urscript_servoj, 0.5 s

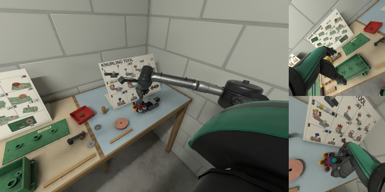R joints 55 71 -55 112 46 -79 69, 502 -349 964, -5 2 -100, 87 -50 -5, 22, tips 16 21 107, 16 73 108, 7 43 73, -10 39 64, -21 38 58. L joints 39 61 -14 130 58 -97 41, 439 264 1102, 0 0 -100, -100 0 0, 96, tips 15 12 123, 21 -106 124, 4 -106 125, -13 -107 122, -28 -104 102. Torso joints 300. Base. Head -38 34. Camera 101 -54 1369, 61 -50 -61, -61 -79 4
servoj([0.9628, 1.2315, -0.9664, 1.9482, 0.8055, -1.3872, 1.2088]) # right
rq_move(197) # right
set_thumb([0.016, 0.021, 0.107]) # right
set_index([0.016, 0.073, 0.108]) # right
set_middle([0.007, 0.043, 0.073]) # right
set_ring([-0.010, 0.039, 0.064]) # right
set_little([-0.021, 0.038, 0.058]) # right
servoj([0.6846, 1.0626, -0.2377, 2.2626, 1.0133, -1.7004, 0.7095]) # left
rq_move(0) # left
set_thumb([0.015, 0.012, 0.123]) # left
set_index([0.021, -0.106, 0.124]) # left
set_middle([0.004, -0.106, 0.125]) # left
set_ring([-0.013, -0.107, 0.122]) # left
set_little([-0.028, -0.104, 0.102]) # left
set_torso([0.300])
set_base([0.000, 0.000, 0.0000])
set_head([-0.6572, 0.5978])

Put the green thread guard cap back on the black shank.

servoj([1.0251, 1.3857, -0.8451, 2.2024, 0.9827, -1.5581, 1.2526]) # right
rq_move(78) # right
set_thumb([0.017, -0.010, 0.124]) # right
set_index([0.015, 0.104, 0.124]) # right
set_middle([0.007, 0.044, 0.073]) # right
set_ring([-0.010, 0.040, 0.066]) # right
set_little([-0.021, 0.039, 0.059]) # right
servoj([0.6842, 1.0629, -0.2372, 2.2634, 1.0135, -1.7004, 0.7100]) # left
set_base([0.000, 0.000, 0.0002])
set_head([-0.6544, 0.5971])
